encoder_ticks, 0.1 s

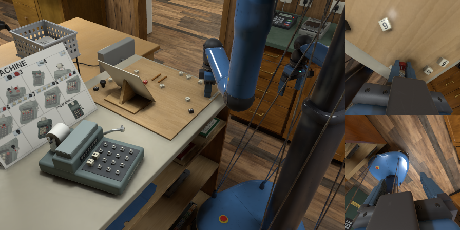R joints -1 -37 131 0 -94 1, 209 -214 875, 0 0 -100, 0 -100 0, 94. L joints -17 -9 111 0 -101 76, 364 127 863, 0 0 -100, 85 -52 0, 18. Torso joints 760. Base. Camera -570 818 1636, 69 -38 -62, -46 -89 3
2041,1624,3542,2047,977,2054,94,1850,1942,3307,2047,896,2910,18,760,0,0,2048

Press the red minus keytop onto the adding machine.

2041,1625,3542,2047,977,2054,94,1850,1942,3307,2047,897,2910,0,760,0,0,2048
